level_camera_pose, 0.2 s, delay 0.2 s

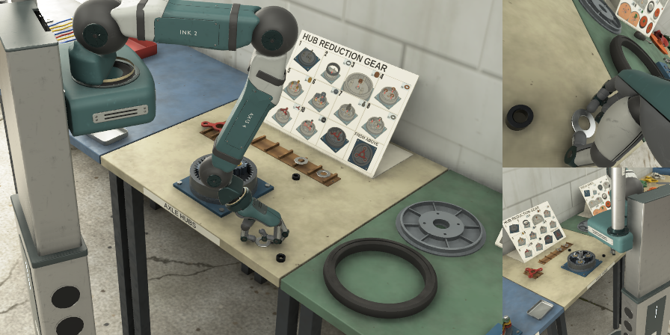R 64 1088 1371, 0 100 3, 99 0 -10, 20, tips 17 21 107, 17 69 107, 6 44 74. Base. Camera 1084, 2 54 84, 100 -3 0
R516772593500600503599500490020t500500500i500500500m500500500 B500500500

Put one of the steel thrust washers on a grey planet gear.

R516771593500600503599501490005t500503499i500496498m500500495
